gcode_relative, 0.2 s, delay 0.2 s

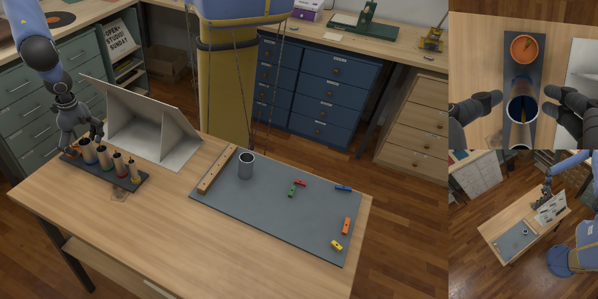R 421 -698 87, -2 2 -100, -73 69 3, 63, tips 0 -44 170, 15 42 171, -15 42 171. Base. Camera 1317 -474 853, -68 22 -70, 28 96 3

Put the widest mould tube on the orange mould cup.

G91 G1 X15.6 Y16.0 Z28.8
M100 (base) 0.1 0.0 0.1
